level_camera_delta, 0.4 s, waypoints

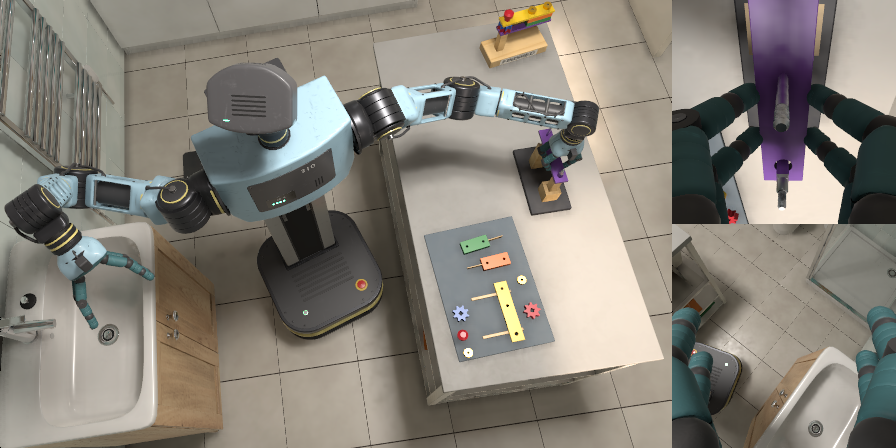R -494 1022 258, 44 73 -52, -69 -10 -72, 112, tips 19 -66 131, 19 66 131, -19 66 131, -19 -66 131. L 514 1452 735, -1 100 1, 99 1 14, 29, tips 18 22 131, 19 -23 131, -19 -23 131, -19 22 131. Base. Camera 2379, -7 93 36, 100 7 0

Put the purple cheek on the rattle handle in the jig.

R500500500500500500500 L500512500500500500485t500478491i500534483m500534483r500469485 B500500500
